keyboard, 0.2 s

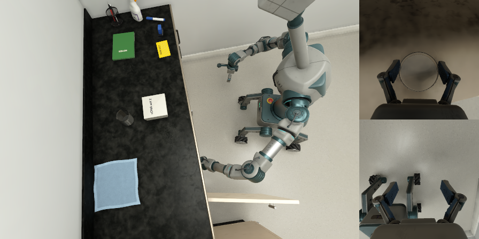R 289 1340 801, 0 100 0, 17 0 99, 96. L -119 1342 123, -82 57 5, 6 0 100, 86. Base. Camera 1762, -7 95 31, 100 8 0

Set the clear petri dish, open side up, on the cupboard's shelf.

L> a10 f14 x4
